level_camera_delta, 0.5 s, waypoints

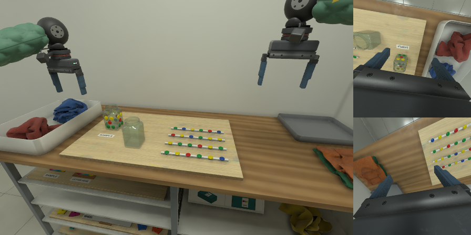R 332 127 501, 0 100 0, -95 0 30, 110. L -427 190 626, 0 100 0, -97 0 26, 110. Camera 1265, 0 45 89, 100 0 0

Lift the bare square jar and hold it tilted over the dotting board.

R352552519500493498500 L659536497500436500500
